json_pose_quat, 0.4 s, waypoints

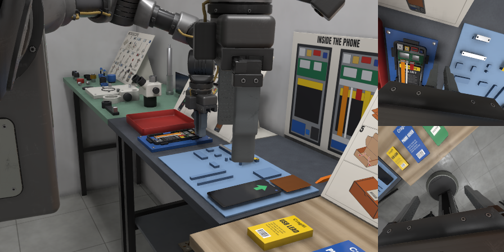R 318 -162 1061, 0 0 -100, -31 -95 0, 110. L 543 479 831, 0 0 -100, 13 -99 0, 15. Base. Camera 136 -508 1188, 34 89 -30, 94 -35 1
{"right": {"position": [0.318, -0.162, 1.061], "rotation": [0.002, 0.987, -0.158, -0.001], "gripper": 0.110}, "left": {"position": [0.543, 0.479, 0.831], "rotation": [0.002, -0.998, -0.064, -0.001], "gripper": 0.015}, "base": [0.000, 0.000, 0.000]}

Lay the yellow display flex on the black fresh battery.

{"right": {"position": [0.318, -0.161, 1.061]}, "left": {"position": [0.593, 0.333, 0.826], "rotation": [0.001, -0.998, -0.060, 0.000]}}
